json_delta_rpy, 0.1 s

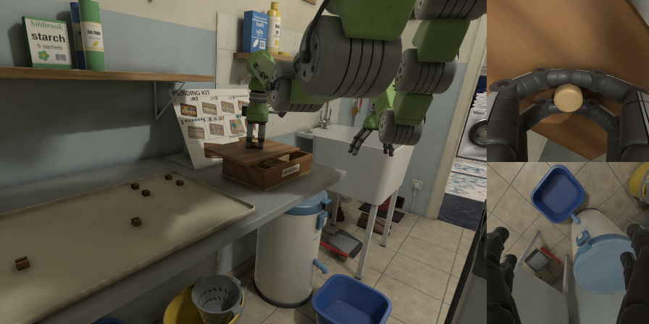R 292 -584 61, 0 0 -100, 68 73 0, 126, tips 18 -74 147, 18 74 147, -18 74 147, -18 -74 147. L 513 -125 101, 3 1 -100, -65 76 -2, 0, tips 18 6 130, 18 -4 130, -18 -5 130, -18 5 130. Base. Camera -36 539 331, 63 -71 -31, -74 -68 5

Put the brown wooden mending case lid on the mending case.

{"right": {"position": {"x": 0.2, "y": -0.3, "z": -0.4}}, "left": {"position": {"x": -3.0, "y": -18.8, "z": -0.9}, "rotation": {"roll": 0.0, "pitch": -0.1, "yaw": -0.2}}}
